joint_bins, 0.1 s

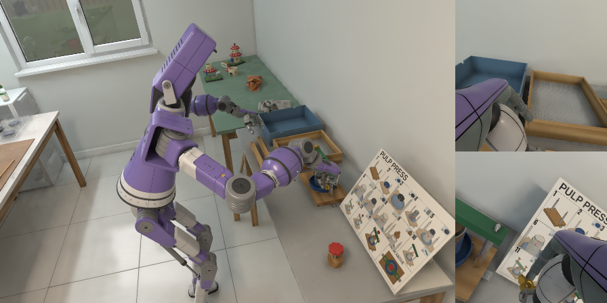R joints 84 53 -61 95 48 -69 46, 596 -272 162, 0 0 -100, 100 -9 0, 6, tips 15 32 124, 16 61 126, 7 44 67, -10 42 59. L joints 4 60 10 122 57 -44 58, 454 284 142, 22 -60 -77, -94 -34 0, 27, tips 15 -18 124, 15 -76 126, 6 -43 74, -10 -40 66. Torso joints 457. Base. Camera 158 -1215 998, 7 84 -54, 98 -16 -12

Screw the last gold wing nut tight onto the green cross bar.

136 119 129 122 131 121 123 0 128 128 128 128 128 128 128 128 128 128 128 128 128 128 128 128 128 128 128 70 128 128 128 128 128 128 128 128 128 128 128 128 128 128 128 128
